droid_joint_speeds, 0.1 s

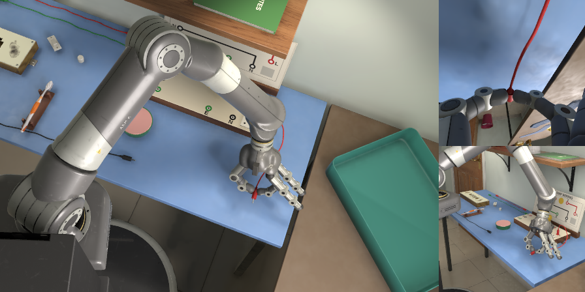R joints 35 54 -31 99 -13 50 38, 228 -494 56, -45 -7 -89, -25 -95 20, 6, tips 0 -18 157, 30 125 157, 0 11 160, -30 126 156. Torso joints 768. Base. Camera -256 -244 1410, 42 -9 -90, 1 -99 11

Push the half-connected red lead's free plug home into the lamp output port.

[-0.43, -0.24, -0.22, 0.38, 0.24, -0.44, 0.71, 1.00, 0.000, 0.000, 0.000, 0.000, 0.000, 0.000, 0.000, 0.000, 0.000, 0.000, 0.000, 0.000, 0.001, 0.000, 0.000, 0.00]
